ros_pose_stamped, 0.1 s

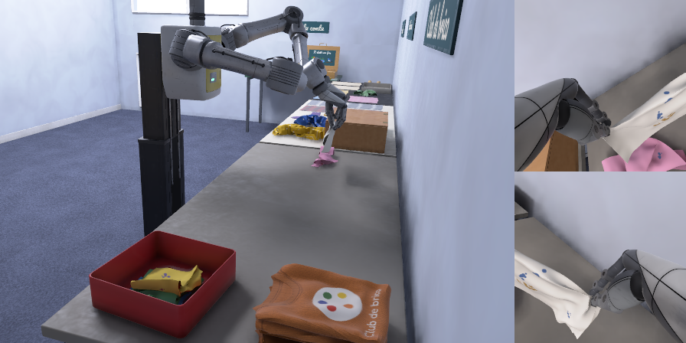R 628 5 221, 1 0 -100, 100 -1 1, 0, tips 17 44 135, 27 55 136, 2 53 136, -12 51 131. L 629 222 221, 1 0 -100, -100 1 -1, 0, tips 17 -42 135, 26 -53 135, 6 -53 135, -12 -51 131. Base. Camera 619 -1669 586, -17 93 -33, 98 19 3
right_pose: {position: {x: 0.6278, y: 0.0047, z: 0.2214}, orientation: {x: 0.709, y: 0.705, z: 0.004, w: 0.004}}
right_gripper: {position: 0.0000}
right_thumb: {thumb_x: 0.0174, thumb_y: 0.0439, thumb_z: 0.1351}
right_index: {index_x: 0.0270, index_y: 0.0554, index_z: 0.1358}
right_middle: {middle_x: 0.0019, middle_y: 0.0534, middle_z: 0.1360}
right_ring: {ring_x: -0.0116, ring_y: 0.0506, ring_z: 0.1309}
left_pose: {position: {x: 0.6294, y: 0.2220, z: 0.2213}, orientation: {x: -0.705, y: 0.709, z: -0.004, w: 0.004}}
left_gripper: {position: 0.0000}
left_thumb: {thumb_x: 0.0170, thumb_y: -0.0417, thumb_z: 0.1350}
left_index: {index_x: 0.0256, index_y: -0.0528, index_z: 0.1353}
left_middle: {middle_x: 0.0059, middle_y: -0.0530, middle_z: 0.1345}
left_ring: {ring_x: -0.0117, ring_y: -0.0515, ring_z: 0.1313}
base: {forward: 0.0000, left: 0.0000, turn_left: 0.000}

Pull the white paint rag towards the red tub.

right_pose: {position: {x: 0.6281, y: 0.0056, z: 0.2213}, orientation: {x: 0.709, y: 0.705, z: 0.004, w: 0.004}}
right_thumb: {thumb_x: 0.0213, thumb_y: 0.0788, thumb_z: 0.1181}
right_index: {index_x: 0.0204, index_y: 0.0371, index_z: 0.1269}
right_middle: {middle_x: 0.0050, middle_y: 0.0418, middle_z: 0.1295}
right_ring: {ring_x: -0.0115, ring_y: 0.0518, ring_z: 0.1313}
left_pose: {position: {x: 0.6297, y: 0.2229, z: 0.2209}, orientation: {x: -0.705, y: 0.709, z: -0.004, w: 0.004}}
left_thumb: {thumb_x: 0.0216, thumb_y: -0.0758, thumb_z: 0.1182}
left_index: {index_x: 0.0193, index_y: -0.0331, index_z: 0.1258}
left_middle: {middle_x: 0.0056, middle_y: -0.0454, middle_z: 0.1302}
base: {forward: -0.0033, left: -0.0067, turn_left: -0.002}
